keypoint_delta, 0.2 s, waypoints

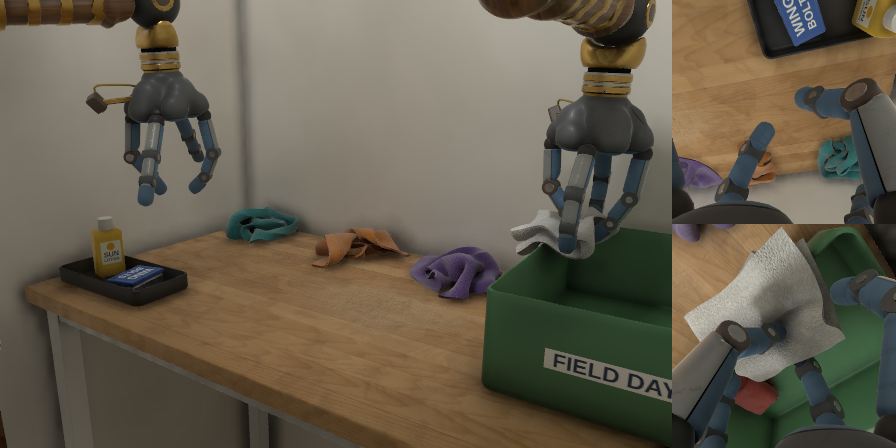R 350 198 773, -4 100 4, 82 5 -57, 8, tips 0 -11 179, 70 0 179, 0 17 182, -90 0 179. L -263 163 918, 4 100 7, -100 4 3, 36, tips 0 28 179, 146 0 158, 0 -28 179, -145 0 158. Base. Camera 339, 0 25 97, 100 0 0

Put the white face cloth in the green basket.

R503502498504500497490500507t500503498i500500500m500492496r500500500 L500500500495500500504500500t500500500i500500500m500500500r499500500 B500500500
